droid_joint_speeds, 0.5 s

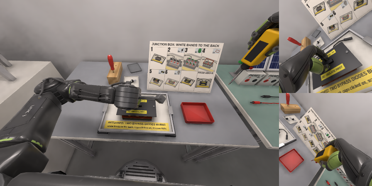R joints 119 69 -77 90 99 -93 5, 455 -379 330, 0 0 -100, 94 34 0, 36, tips 17 21 124, 22 71 126, 4 72 125, -12 67 121, -28 67 109. L joints 76 25 -80 131 43 -108 94, 390 36 69, 4 0 -100, -100 0 -4, 9, tips 16 -35 124, 24 -58 125, 7 -58 125, -9 -40 58, -21 -40 52. Torso joints 393. Base. Head 4 48. Camera 101 2 479, 66 4 -75, 7 -100 0

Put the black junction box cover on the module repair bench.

[0.00, 0.01, 0.00, 0.00, 0.00, 0.00, 0.00, 0.78, 0.000, 0.000, 0.000, 0.000, 0.000, 0.000, 0.000, 0.000, 0.000, 0.000, 0.000, 0.000, 0.000, 0.000, 0.000, -0.34, 1.13, 0.68, 0.20, 0.55, 0.97, -1.56, 1.00, 0.000, 0.000, 0.000, 0.000, 0.000, 0.000, 0.000, 0.000, 0.000, 0.000, -0.002, -0.002, -0.001, -0.003, -0.002, 0.002, 0.000, 0.000, 0.000, 0.00, 0.00]
